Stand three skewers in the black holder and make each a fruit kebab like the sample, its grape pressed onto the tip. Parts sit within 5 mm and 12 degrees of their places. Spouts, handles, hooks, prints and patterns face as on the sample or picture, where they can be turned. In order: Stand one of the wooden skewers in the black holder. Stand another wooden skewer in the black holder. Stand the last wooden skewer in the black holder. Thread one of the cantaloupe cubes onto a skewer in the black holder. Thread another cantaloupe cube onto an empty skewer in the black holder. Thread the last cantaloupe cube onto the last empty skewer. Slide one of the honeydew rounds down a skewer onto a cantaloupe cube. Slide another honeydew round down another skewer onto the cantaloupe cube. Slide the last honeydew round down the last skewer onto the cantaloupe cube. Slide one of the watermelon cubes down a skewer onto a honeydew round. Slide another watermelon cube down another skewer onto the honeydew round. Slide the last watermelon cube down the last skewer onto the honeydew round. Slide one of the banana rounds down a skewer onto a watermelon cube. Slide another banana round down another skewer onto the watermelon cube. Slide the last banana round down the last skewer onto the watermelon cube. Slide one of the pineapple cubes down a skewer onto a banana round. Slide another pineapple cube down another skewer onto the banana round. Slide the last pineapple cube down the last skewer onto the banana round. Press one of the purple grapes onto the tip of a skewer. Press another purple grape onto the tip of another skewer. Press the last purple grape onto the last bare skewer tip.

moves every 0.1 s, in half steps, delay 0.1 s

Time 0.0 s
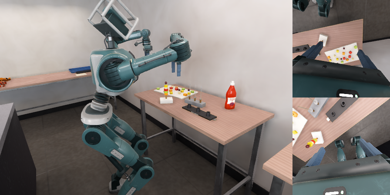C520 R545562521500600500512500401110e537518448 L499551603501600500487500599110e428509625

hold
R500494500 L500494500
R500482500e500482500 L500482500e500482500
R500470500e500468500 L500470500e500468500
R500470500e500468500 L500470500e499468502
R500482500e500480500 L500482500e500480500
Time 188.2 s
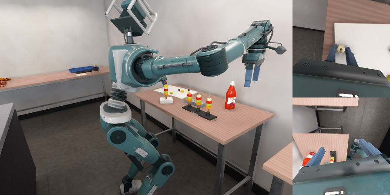C520 R611556428499600500430500429110e551522388 L543624667538590519546499411030e462537630

hold
L500500500500500500497
hold
hold
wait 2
L500494500
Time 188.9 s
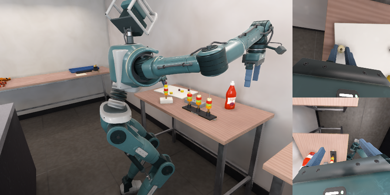C520 R611556428499600500430500429110e551522388 L543624667538590519546499411024e462537630

L500488500
L501482496
L502478488
L505476468
L508474446
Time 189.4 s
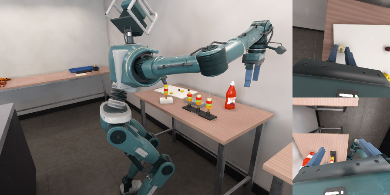C520 R611556428499600500430500429110e551522388 L543620665538590519546499411024e460537630

L512470424
L514468410500498500500
L514468403
L518468400
L516468400500498500500
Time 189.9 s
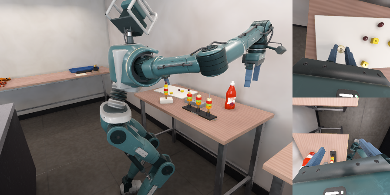C520 R611556428499600500430500429110e551522388 L547611642538590520547500412024e456536630

L516470400
Re500502500 L516470400498498499500e533488503
L516472400
L516470400500498500500
L514472399
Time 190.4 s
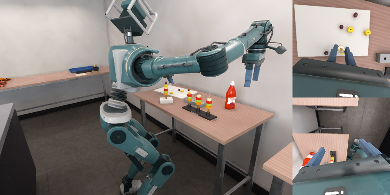C520 R611556428500600500430500429110e552522388 L552603614538590520548499412024e462534630

L516472400498498499500
L516472400498496499500e582476488
L516472400
L516470400
L514472399499498502500
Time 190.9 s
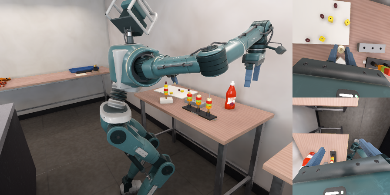C520 R611556428499600500430500429110e552522388 L556595586538590521550499413024e483529628

L515472397e602474455
L515474397500498500500e598472449
L514476399e592476441
L514478399498498499500e590484430
L512478398e583484425
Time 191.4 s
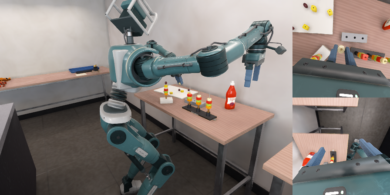C520 R611556428499600500430500429110e552523388 L560587558537590522552500414024e510522616

L512480398499498502500e577484419
L511484402e567486417
L510488417
L507490437
L505494461
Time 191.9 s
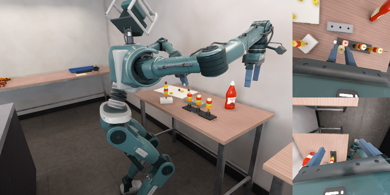C520 R611556428499600500430500429110e552523388 L563583532536591522553500415024e530519594

L502498482
hold
hold
hold
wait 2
L504500501
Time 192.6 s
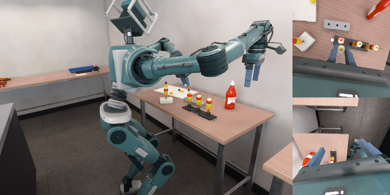C520 R611556428500600500430500429110e552523388 L564582528536591522552500415024e533518589

L509502505
L523502514
L533504522
L529508521
L521512514
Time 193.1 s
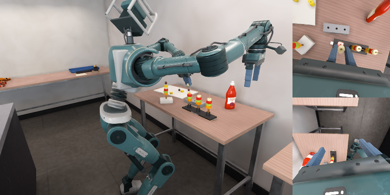C520 R611556428500600500430500429110e552523388 L569583532536591522553500415024e532519591

L513514506
L506516502
L500518500
L498520499
L500530500
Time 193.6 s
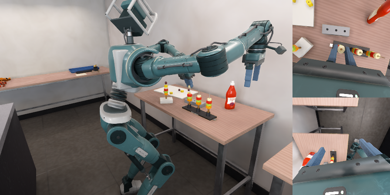C520 R611556428500600500430500429110e552523388 L571587533536591522552500415024e532522592

L500540500
L500546500
L500544500
L500532500
L500518500
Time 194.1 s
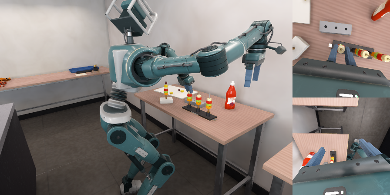C520 R611556428500600500430500429110e552523388 L571598533536591522553500415024e533528591

hold
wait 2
L499502502500500500512
hold
L500500500
hold
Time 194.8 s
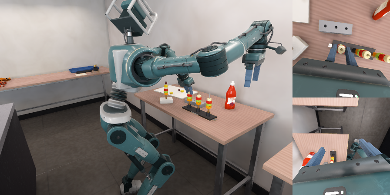C520 R611556428499600500430500429110e552523388 L571599533536591522553499415033e533529591

hold
hold
L500496500
L496492499
L489484496e499482497
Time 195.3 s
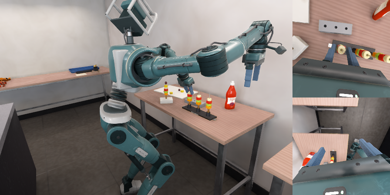C520 R611556428499600500430500429110e552523388 L571599533536591522553499415036e533529591

L479474493e499476497
L468468500
L457472513500502500500
L460482537501504498500
L473490565501506498500
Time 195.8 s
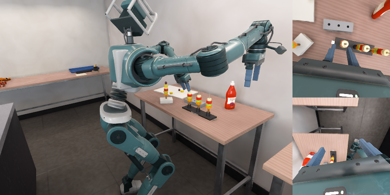C520 R611556428499600500430500429110e552522388 L564592533536591521552499414036e531524593

L486498588501508498500
L499504601503510499500
L506508604503512499500e410500583
L512512606501514496500e402506574
L513518604501514496500e404514562
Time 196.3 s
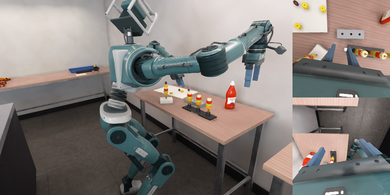C520 R611556428499600500430500429110e552523388 L561592557540590519544499410036e512524614

L513522604503512497500
L511528603503512497500
L505534601501512496500
L494540597501512496500
L481546593501512496500
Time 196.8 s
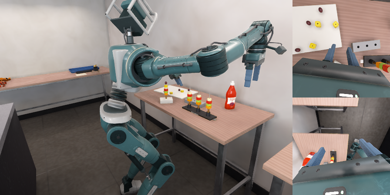C520 R611556428499600500430500429110e552522388 L564599586546588515533499406036e487529627

L467550584501512498500e418518512
L455554573501510498500e423516507
L456550559501506498500e432518500
L460546548501504498500e448518497
L472534531e467512497
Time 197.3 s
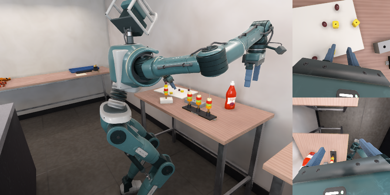C520 R611556428499600500430500429110e552523388 L554613608549586511524499403036e465535630

L486518516e485506499
L494508506
hold
hold
hold
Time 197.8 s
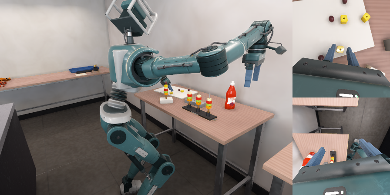C520 R611556428499600500430500429110e552523388 L550618613550586511523499403036e460537630

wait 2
L502504501
L502512501
L500522500500498500500
L498528499
L500524500
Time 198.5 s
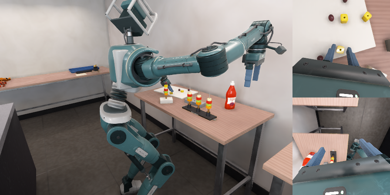C520 R611556428500600500430500429110e552523388 L550620613550586511523499403036e461537630

L500514500
L500506500
hold
hold
L500500500500500500497
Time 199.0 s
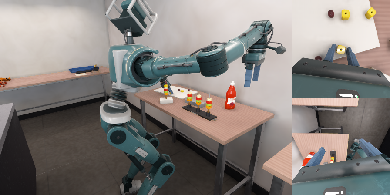C520 R611556428500600500430500429110e552523388 L550624613550586512524499403036e463538630

hold
L500500500500500500496
hold
L500500500500500500497
hold
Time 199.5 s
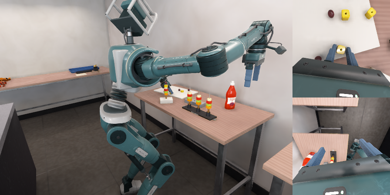C520 R611556428499600500430500429110e552523388 L550624613550586511524499403029e463538630

L500500500500500500497
hold
L500500500500500500497
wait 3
L500494500
L500488500
